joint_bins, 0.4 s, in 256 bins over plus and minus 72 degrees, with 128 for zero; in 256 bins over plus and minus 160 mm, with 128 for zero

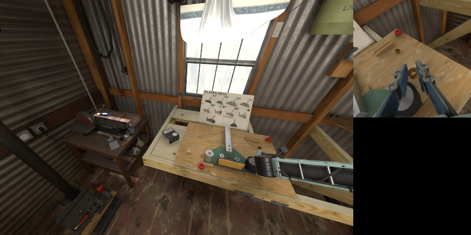R joints 48 50 64 133 -135 63 -54, 589 -34 135, 77 -25 -59, -31 -95 -1, 20. Torso joints 413. Base. Camera -5 181 689, 69 43 -58, 53 -85 0

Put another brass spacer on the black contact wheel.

123 126 132 134 129 131 130 21 128 128 128 128
